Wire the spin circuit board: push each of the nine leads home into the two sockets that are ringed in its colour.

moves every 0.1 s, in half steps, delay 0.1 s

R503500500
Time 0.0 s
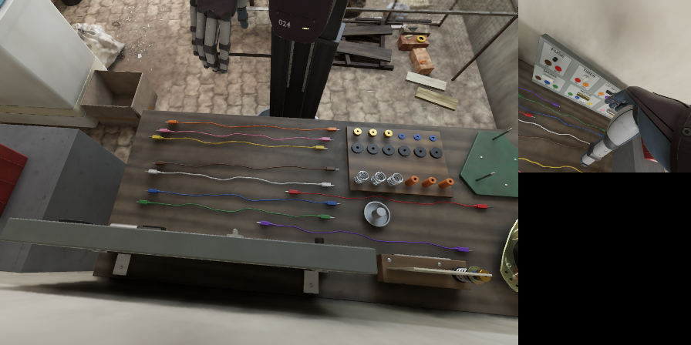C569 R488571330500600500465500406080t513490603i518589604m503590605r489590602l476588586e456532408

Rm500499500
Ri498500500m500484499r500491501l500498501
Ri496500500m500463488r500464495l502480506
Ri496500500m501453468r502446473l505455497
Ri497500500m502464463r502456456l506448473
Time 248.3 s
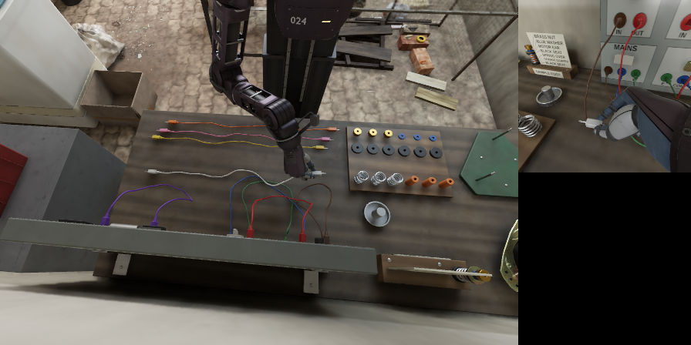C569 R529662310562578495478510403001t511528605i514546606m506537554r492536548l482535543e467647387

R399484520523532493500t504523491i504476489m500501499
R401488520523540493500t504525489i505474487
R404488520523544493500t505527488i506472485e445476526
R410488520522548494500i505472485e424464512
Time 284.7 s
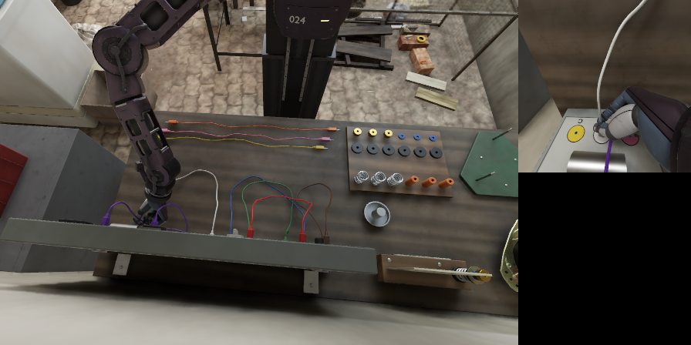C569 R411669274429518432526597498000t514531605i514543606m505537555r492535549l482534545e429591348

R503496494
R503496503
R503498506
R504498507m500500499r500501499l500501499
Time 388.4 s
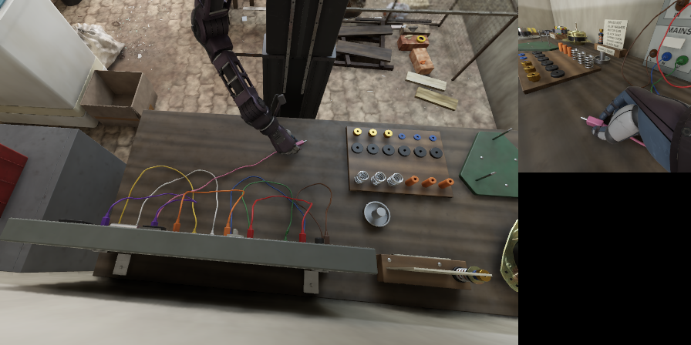C569 R527682343553582522540499408004t514527605i513551606m505537563r492534555l482533550e463620406

R503502503t498505500i500494500
R503492503t498502500i500493500
R503476503t500505498i501494498m500500499
R501460501t501510496i502491496m501500497r500500498l500500498
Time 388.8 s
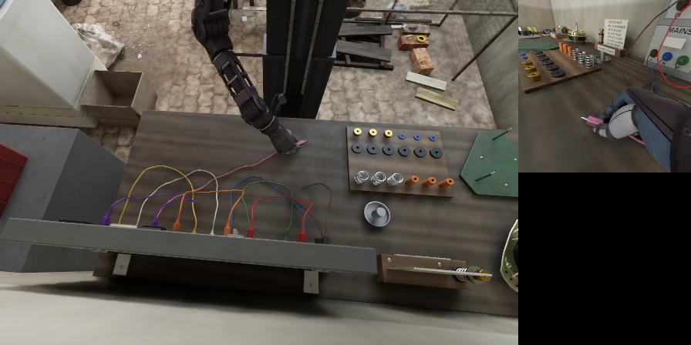C569 R527680343553582523540500408002t513528605i513549607m505537563r492534555l482533550e462620407

R500460500t501508497i501495497
R501470499t501506498m500500497r500500497
R501484499m500500497l500500498
Rr500500498
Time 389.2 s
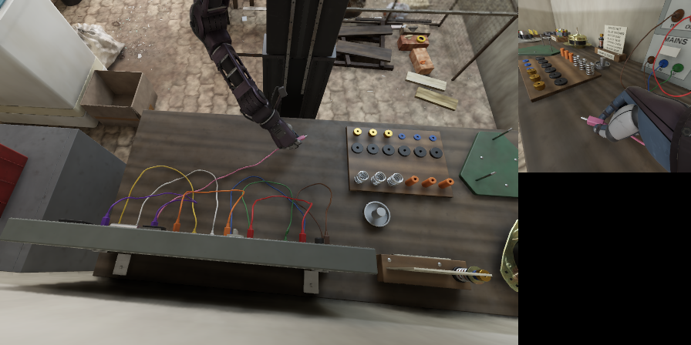C569 R527673343553582523540500408001t513529604i513549605m505537559r492534553l482533548e461619409

hold
hold
R501486499t501509497i501491497m500500499r500501499l501501499
R497472497500502500500t501511497i501490497m500500498r500501498l501501498
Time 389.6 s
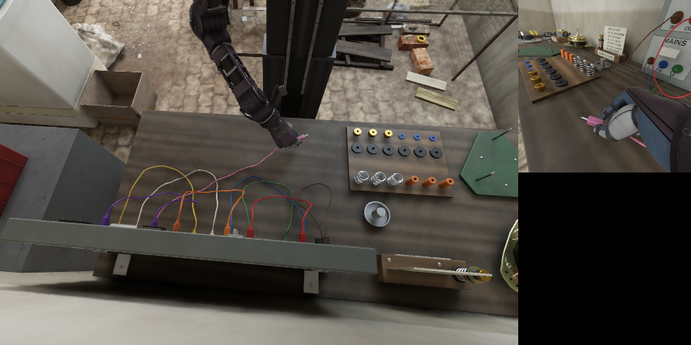C569 R527672343553582523540500408001t513529604i513549605m506537557r492534551l482533546e461619409

R472460487503510500500i502490497m500500497
R446454476506516497500r500500498l500500498
R424456467506520495500i502489496m500500498r499501498
R411462462506524495500i501488496m500501498l500501499
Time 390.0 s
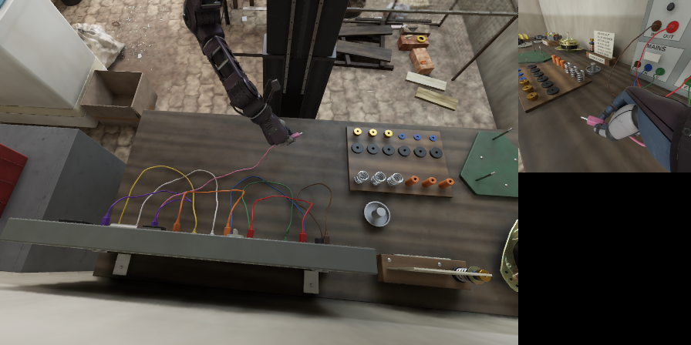C569 R516662339556580520530502405001t514530605i514549606m506537555r492535549l482534544e454616410

R406466459507530496500i501489496l500501499e461478508
R406470459509534495500t502511496i502488496r500501499e471480510
R404474460510538493500t502514495i502486495
R404476460510542493500t502516494i503484494
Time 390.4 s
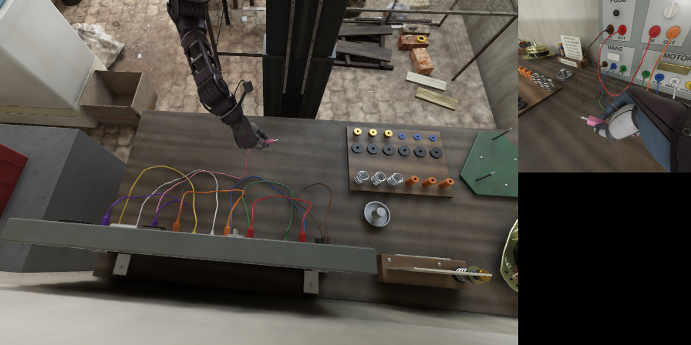C569 R495655330563577510506508400001t514530604i513549606m506538553r491536547l482535543e447611412

R405476462512548492500t501513496i502486495
R407476463513552491500t502515495i503484494
R414478465513552491500t502517493i503482492
R418480467513552491500t502520492i504481491
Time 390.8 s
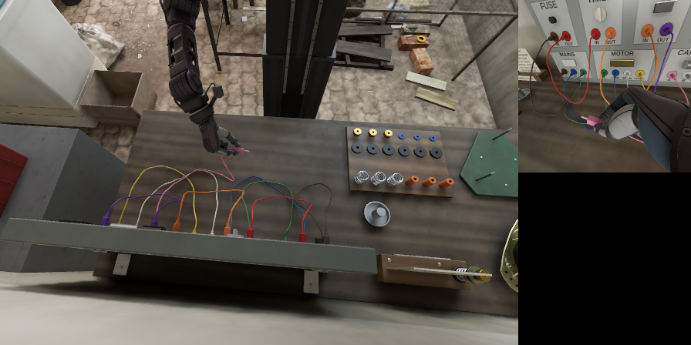C569 R475650322569572492471518406001t514530605i515549606m506538553r491536547l482535543e446609414

R419480465513552493500t502522491i502479490
R421480467513554493500t503521491
R424478467513552491500
R424478467513552491500
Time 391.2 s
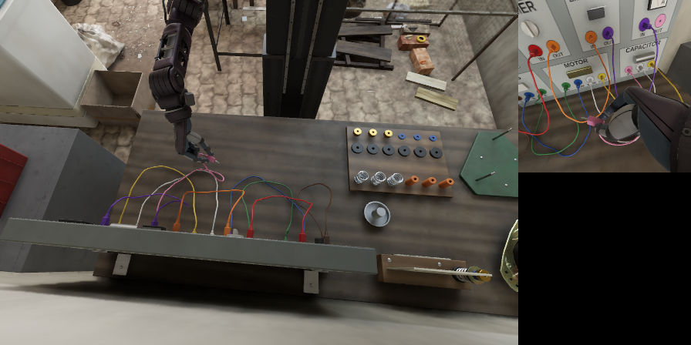C569 R458645314567569472439529426000t514530604i514548605m506538553r491536547l482535543e448612411

R418478464515554492500
R415478464515552492500
R411476462513552493500
R411474462513548493500e467486446
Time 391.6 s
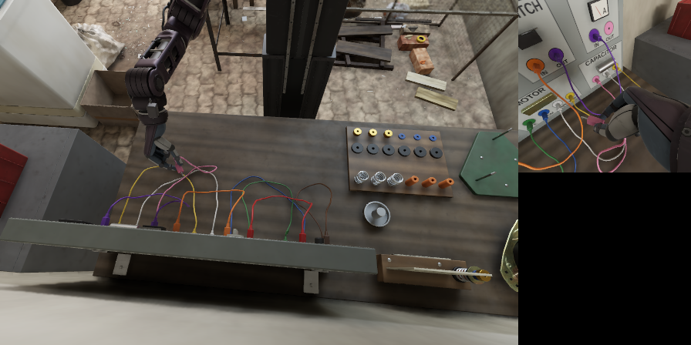C569 R438641306557568455419540458000t514530604i514548605m506538553r491536547l482535543e448614401

R411472459512544492500e437462449
R408472456510540493500t503518493i503482492e429448449
R409474453509536495500t503520492i503480491e437444443
R412474451507532496500t503521491i504479490e455448436
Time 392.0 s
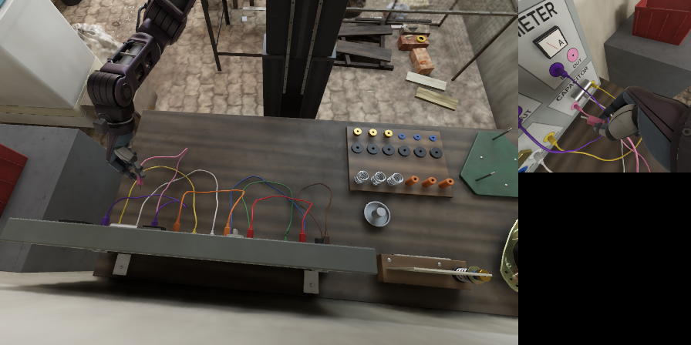C569 R418635296546569445413547487000t515530604i514548606m506538553r491536547l482535543e435604389

R417474445506528497500e474458424
R428478442506522497500
R449484441506518497500
R473492444504512499500
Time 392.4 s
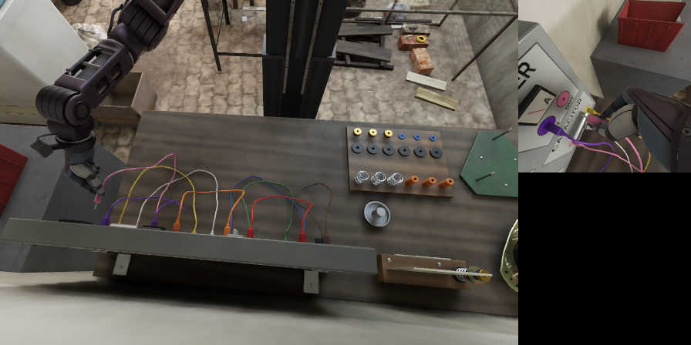C569 R402631284538571440414550505000t516530604i513548605m506538553r491536547l482535543e432596372

R491496457
R498496474
R502498490t500518493i503482492
Rt499511496i502488496m500500499r500500499
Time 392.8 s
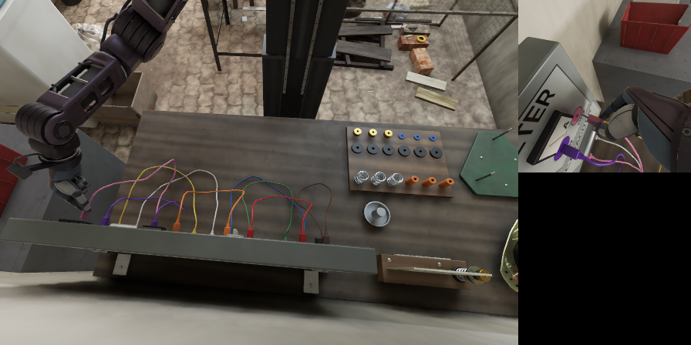C569 R400630277537571440414550507000t516530604i514548606m506538553r491536547l482535543e433594364

R503498500499502501500t499509497i500490496
Rt501509497
Rt502510497
Rt502510497
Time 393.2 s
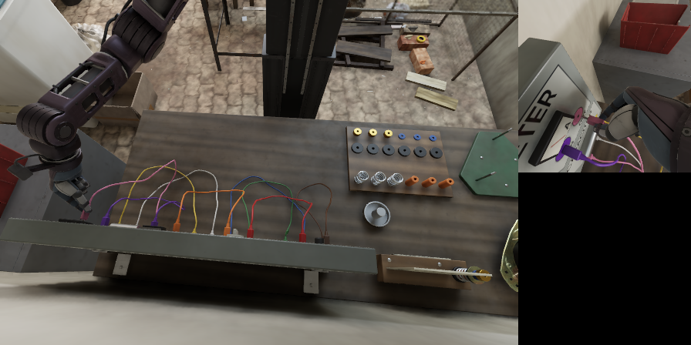C569 R400630277536571440414550507001t514530604i513549605m506538552r492536547l482535543e434594364

hold
hold
R503498503
hold
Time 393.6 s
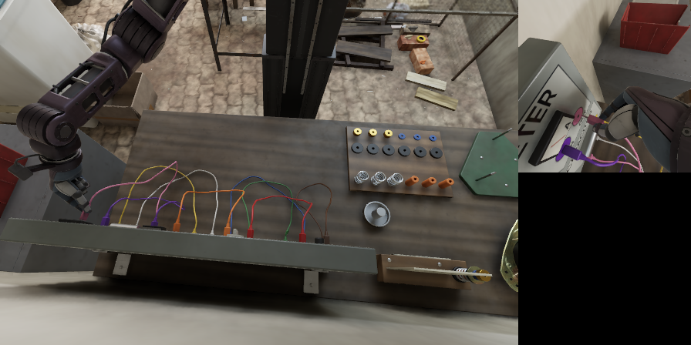C569 R400630277536571439414550507001t515529605i513549605m506538552r492536547l482535543e433594364

R503498503
R503498503
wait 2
R500498500497488500500
R501498499494480500500
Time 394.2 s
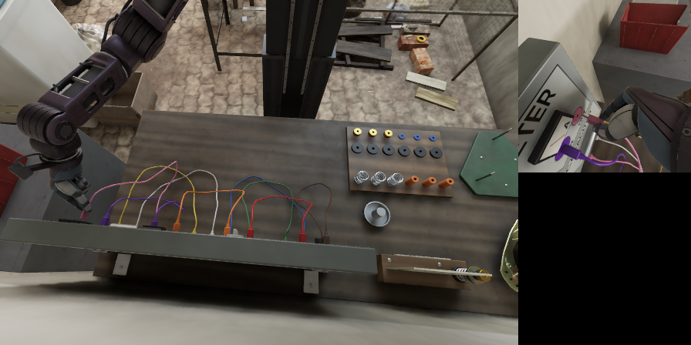C569 R400630277538571440413550504001t515529605i513549605m506538552r492536547l482535543e433594365

R500498497496486501500
R502498496
R503498494
R505498493
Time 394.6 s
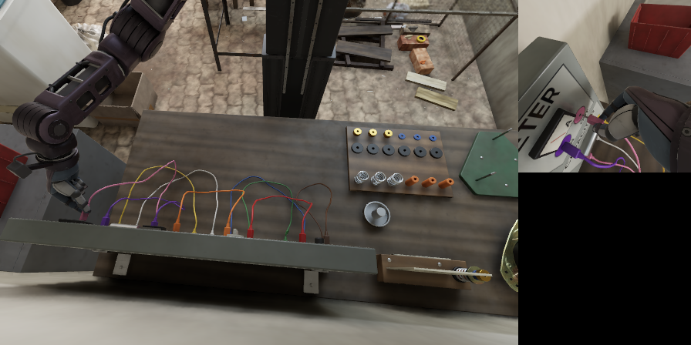C569 R400630276541570441413550498001t515529605i513549605m506538552r492536547l482535543e433593364

R503498492t500510497
R502498490
R502496487
R502496487t501512496i502489496
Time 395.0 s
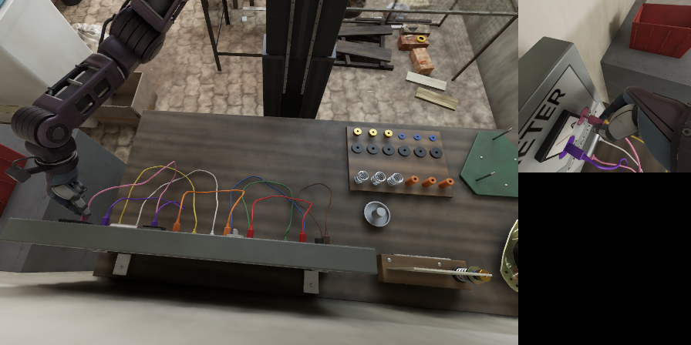C569 R399630274541570441413550498001t514529605i513549605m506538552r492536547l482535543e434592361

R503498489t501514495i502487495
Rt503516494i503485494
Rt504518493i503483493
Rt505520492i504481492
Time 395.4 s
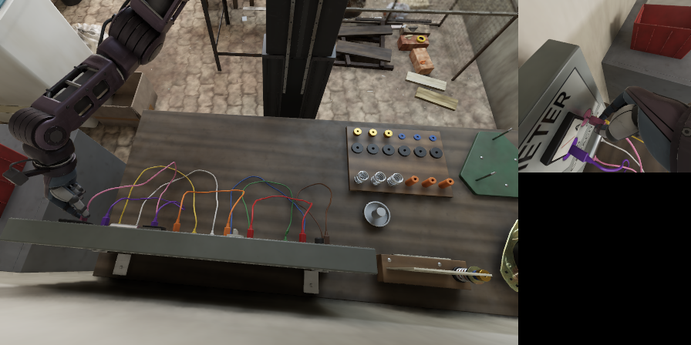C569 R399630273541570442413550498001t513530604i514549605m506538552r492536547l482535543e434592360

Rt505521491i504479490
hold
Rt504521491
hold
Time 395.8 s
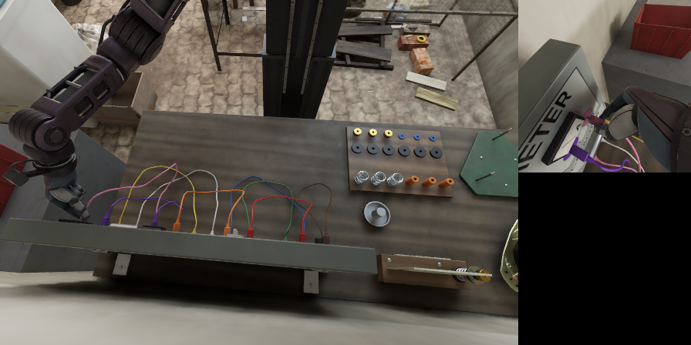C569 R400630273541570441413550498000t514530604i513549605m506538552r492536547l482535543e434592360

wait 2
Rt504520492i504480491
R501498501t502510497i502490497
R501500504t500499500i500501500
R502500509500504500500t500498500i500502500
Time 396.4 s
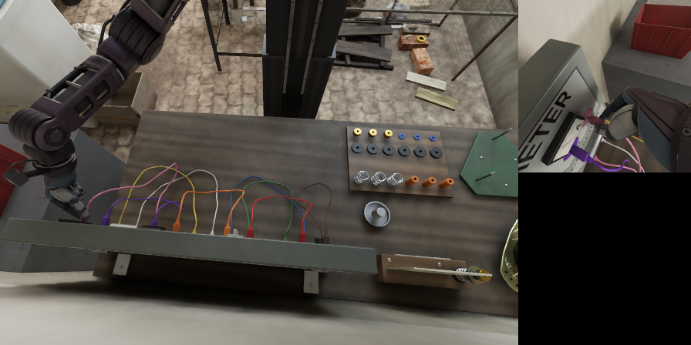C569 R399630273541570441413550498001t513530604i513549606m506538552r492536547l482535543e434592361

R504500513501506499500t500497500i499503500
R506502522504510499500
R507502526504512499500
R505500517503508500500t500499500m500500502r500500501l500500501
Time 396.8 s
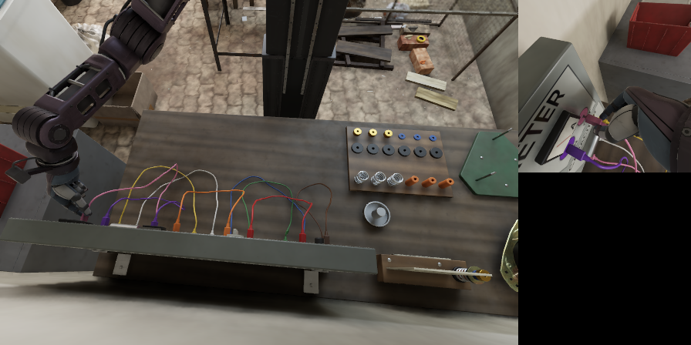C569 R400631276538571440414550504005t513527604i513552606m506538552r492536547l482535543e434594364

R504500507500504500500m500499506r500498505l501498502
Rm500499504r500499504l500498504
Rt499499500m500499506r500498504l500499503
Rr500499504l500500502
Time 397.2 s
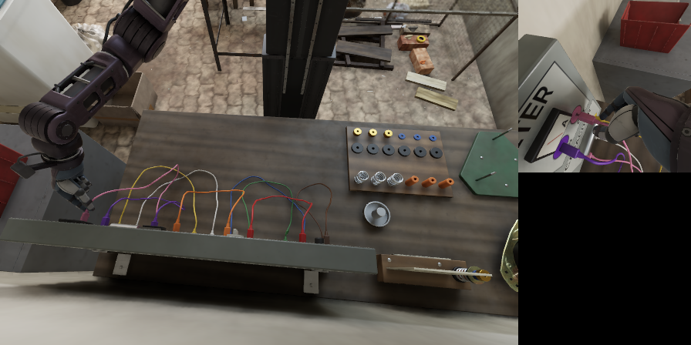C569 R400631278537571440414550507005t513526604i513553606m506537557r492535551l482533546e434595365

Rm500500504r500499504l500500501
Rt500505500i501493500m499500503l501499504
R501496499t500505500
Ri501493499
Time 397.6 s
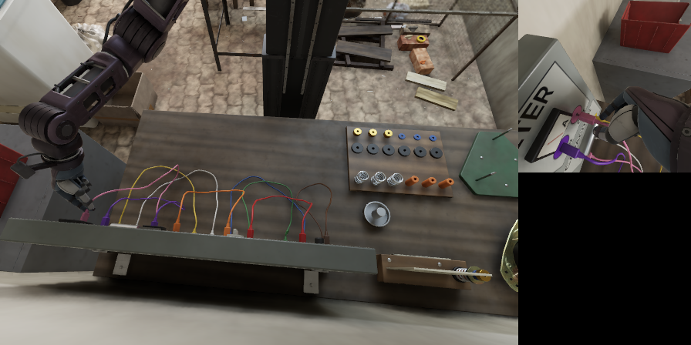C569 R400631278537571440414550506002t513528604i513550606m505536561r492533555l482533549e434594365

Rt500504500i501494499
Rt500504500
R503498500t500503499l500501500
R503498497t501509497i502490497m501500498r500501498l500500498
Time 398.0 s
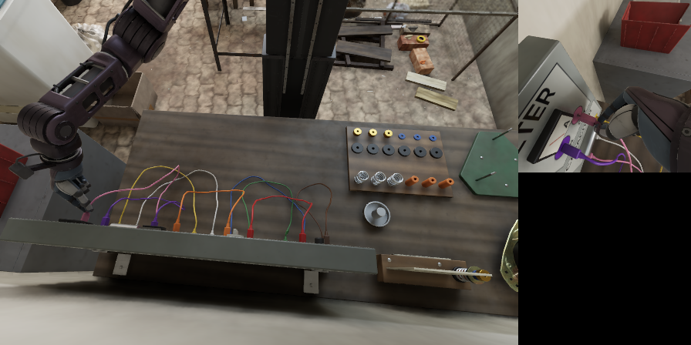C569 R400631277537571440414550506000t513531605i514546606m505536562r492533555l482532550e434594364

R503498492m501500497r500500497
R503498486l501500498
R504496480m500500497r500500498l501500498
R505496479m500500497r500500498l501500498
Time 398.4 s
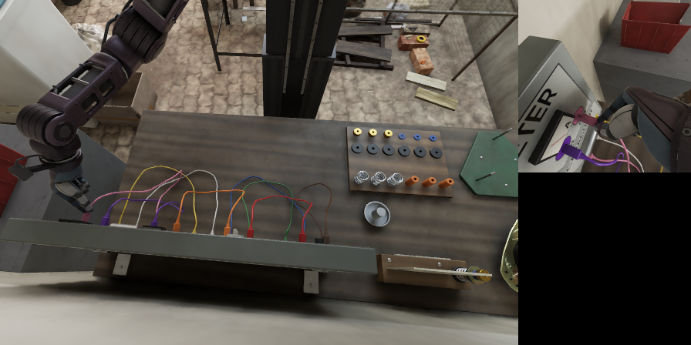C569 R400631277537571440414550507000t511532604i515544606m506536559r492534553l483533548e434594362

R505496479i501491497r500500498l500500498
R505498479m500500497r500500498l500500498
R505502479
hold
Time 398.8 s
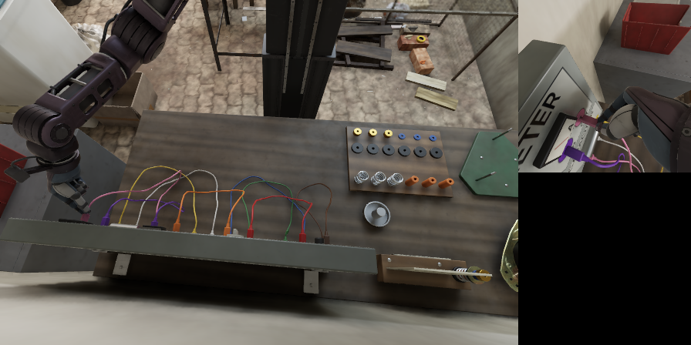C569 R399630276537571440414550507000t511533604i514544606m506536556r492534550l483533546e434593361

R511500479
R512500478t502507498i501491497m500501499r500501499l500501499
hold
hold
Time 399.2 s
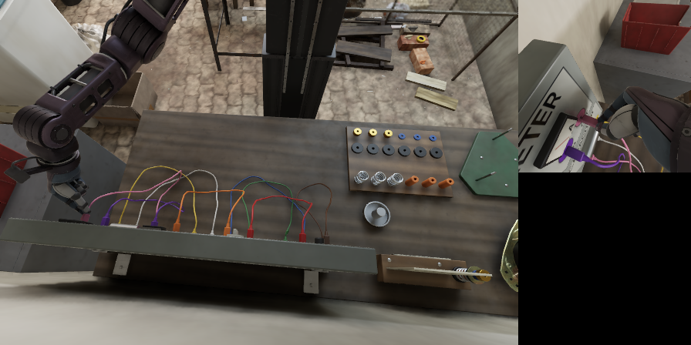C569 R400630276536571440414550507000t511533604i514544606m506537554r492534549l482533545e435593361

hold
R506500492r499501499l500501500
R504500504t502502499i501497498m500500503r500500501l500500501
R503502506t501496500i499505499m500499506r500500503l500500503
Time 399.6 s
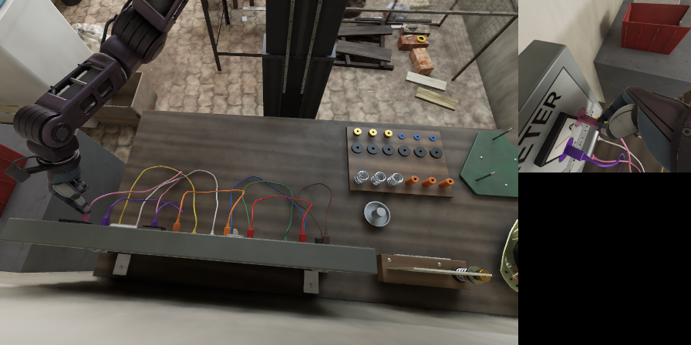C569 R400630276537571440414550507000t512533604i514544606m506537554r492535549l482534545e434594362

R504500504t500492501i499509500m500499507r500498504
R507502505t500492501i499510499m500500505r500498503
R505502506i499509499r500499503l500500501
Rt500498500i499503500m500500501l500500501
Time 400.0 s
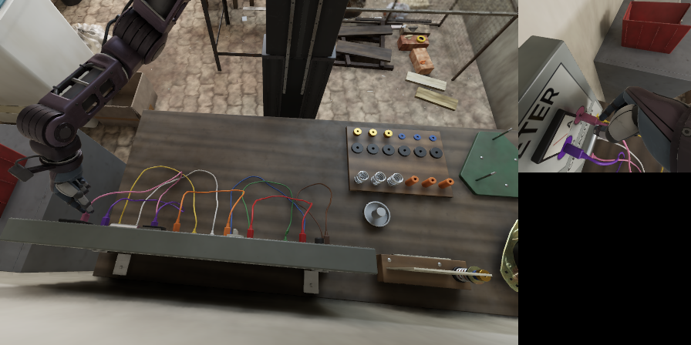C569 R400631277537571440414550506006t512525605i513553605m506537562r492533553l482534547e434594364

Rl500500501
Ri500499501r500501501l500500501
Rr500501501l500499502
Rt500505500i501495500
R504500502i501494500
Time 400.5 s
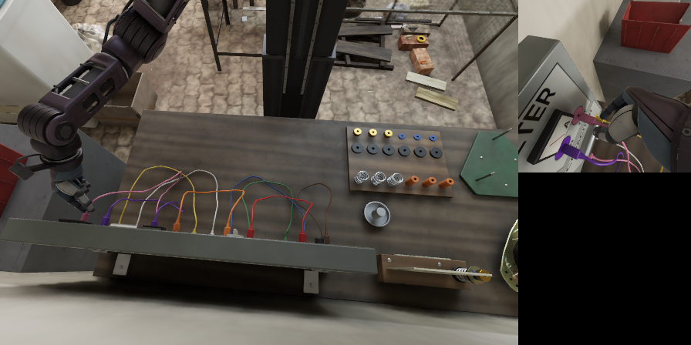C569 R400631277537571440414550506007t512525605i513553606m506536562r492534555l482533549e434594364

Rt500505500i500494500
Rt500505500i500494500
R503498500t500505500i501494500
R504498499t500504500i501495499
